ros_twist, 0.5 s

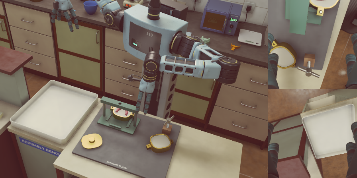R 366 -310 377, 0 0 -100, 0 100 0, 112, tips 19 -66 131, 19 66 131, -19 66 131, -19 -66 131. L 374 199 171, 2 -6 -100, -90 -43 1, 112, tips 19 66 131, 19 -66 131, -19 -66 131, -19 66 131. Base. Camera 1216 701 1036, -64 -43 -63, -60 80 7

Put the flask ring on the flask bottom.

right_twist: {linear: {x: 0.000, y: 0.001, z: 0.000}, angular: {x: 0.00, y: 0.00, z: 0.00}}
right_gripper: {position: 0.112}
right_thumb: {thumb_x: 0.000, thumb_y: 0.000, thumb_z: 0.000}
right_index: {index_x: 0.000, index_y: 0.000, index_z: 0.000}
right_middle: {middle_x: 0.000, middle_y: 0.000, middle_z: 0.000}
right_ring: {ring_x: 0.000, ring_y: 0.000, ring_z: 0.000}
left_twist: {linear: {x: 0.062, y: 0.181, z: -0.010}, angular: {x: -0.09, y: -0.14, z: 1.78}}
left_gripper: {position: 0.112}
left_thumb: {thumb_x: 0.000, thumb_y: 0.000, thumb_z: 0.000}
left_index: {index_x: 0.000, index_y: 0.000, index_z: 0.000}
left_middle: {middle_x: 0.000, middle_y: 0.000, middle_z: 0.000}
left_ring: {ring_x: 0.000, ring_y: 0.000, ring_z: 0.000}
cmd_vel: {linear: {x: 0.000, y: 0.000}, angular: {z: 0.000}}
